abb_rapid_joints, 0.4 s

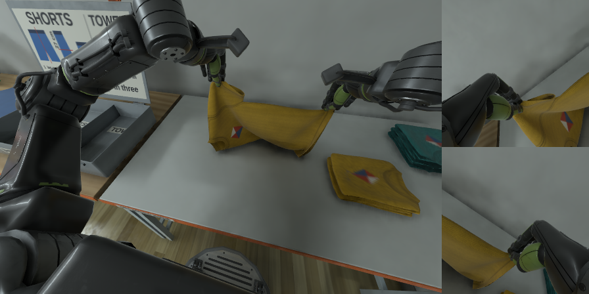R joints 139 45 -123 117 -116 59 -99, 533 -170 235, 35 1 -94, 94 2 35, 0, tips 15 42 122, 21 48 125, 6 48 126, -12 47 122, -27 49 110. L joints 100 44 -65 120 56 -91 64, 503 139 285, 40 -3 -92, -92 7 -40, 0, tips 15 -39 126, 22 -52 126, 6 -49 127, -12 -47 122, -27 -49 110. Torso joints 292. Base. Camera 99 21 461, 65 18 -73, 27 -96 0
T_ROB_R: MoveAbsJ [138.5,44.8,-122.7,117.2,-116.5,58.6,-99.1], vmax, fine, tool0;
T_ROB_R: g_MoveTo 0.0;
T_ROB_R: Set_thumb [15.3,41.7,121.8];
T_ROB_R: Set_index [21.0,47.8,124.8];
T_ROB_R: Set_middle [5.7,47.8,126.2];
T_ROB_R: Set_ring [-12.5,47.2,122.0];
T_ROB_R: Set_little [-27.2,49.2,109.6];
T_ROB_L: MoveAbsJ [99.7,44.4,-64.6,119.8,55.5,-91.3,63.8], vmax, fine, tool0;
T_ROB_L: g_MoveTo 0.0;
T_ROB_L: Set_thumb [15.1,-39.4,125.6];
T_ROB_L: Set_index [21.6,-52.3,126.2];
T_ROB_L: Set_middle [6.4,-49.4,126.7];
T_ROB_L: Set_ring [-12.5,-47.1,121.9];
T_ROB_L: Set_little [-27.2,-49.3,109.6];
Set_torso [292.4];
Set_base [0.0,0.0,0.0];

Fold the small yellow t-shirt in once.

T_ROB_R: MoveAbsJ [139.6,45.4,-124.2,122.2,-114.0,60.6,-96.6], vmax, fine, tool0;
T_ROB_R: Set_thumb [19.5,65.7,109.2];
T_ROB_R: Set_index [18.8,29.1,115.6];
T_ROB_R: Set_middle [5.0,38.3,120.0];
T_ROB_R: Set_ring [-12.5,48.0,122.0];
T_ROB_R: Set_little [-27.5,49.6,109.6];
T_ROB_L: MoveAbsJ [100.0,44.9,-64.0,121.0,58.3,-92.9,63.8], vmax, fine, tool0;
T_ROB_L: Set_thumb [20.0,-77.9,106.0];
T_ROB_L: Set_index [18.8,-31.4,116.6];
T_ROB_L: Set_middle [4.9,-38.1,120.0];
T_ROB_L: Set_ring [-12.4,-47.9,121.9];
T_ROB_L: Set_little [-27.1,-49.7,109.5];
Set_torso [291.0];
Set_base [0.0,-0.2,0.0];
